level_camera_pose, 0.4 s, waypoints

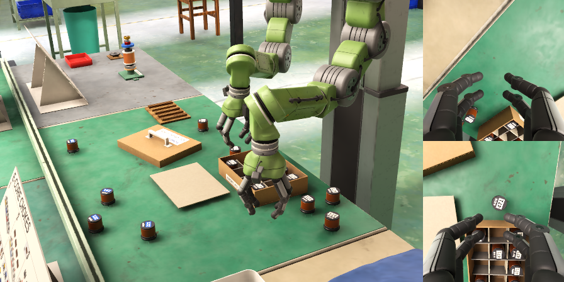R 45 687 1462, -7 99 12, 89 1 45, 35, tips 18 -26 147, 18 26 147, -18 26 146, -18 -27 147. L 94 683 1072, 0 100 0, -94 0 34, 37, tips 18 26 147, 18 -27 147, -18 -26 147, -18 26 146. Base. Camera 779, -2 43 90, 100 5 0
R511672616493599512589501545035t500500500i500500500m500500500r500500500 L524671518500600500406500534037t500500500i500500500m500500500r500500500 B500500500

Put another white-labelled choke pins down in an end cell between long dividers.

R510672626500600500599500512036 Lr500499500
